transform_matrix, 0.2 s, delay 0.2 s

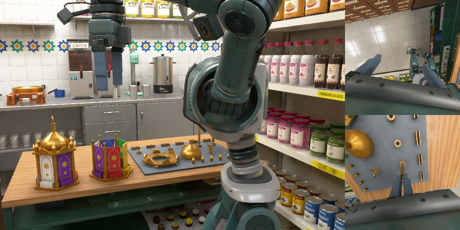R 104 -751 171, 0 0 -100, 41 -91 0, 7. L 305 359 484, 0 0 -100, 0 -100 0, 110. Base. Camera 127 1002 538, 7 -98 -19, -100 -7 -1
right matrix: 0.913 0.407 -0.001 0.104 0.407 -0.913 0.004 -0.751 0.001 -0.004 -1.000 0.171; gripper: 0.007
left matrix: 1.000 0.001 0.000 0.305 0.001 -1.000 0.001 0.359 0.000 -0.001 -1.000 0.484; gripper: 0.110
base: 0.000 0.000 0.000

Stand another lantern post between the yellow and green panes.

right matrix: 0.914 0.406 -0.001 0.119 0.406 -0.914 0.004 -0.734 0.000 -0.004 -1.000 0.220; gripper: 0.000
left matrix: 1.000 0.001 0.000 0.305 0.001 -1.000 0.000 0.359 0.000 0.000 -1.000 0.484
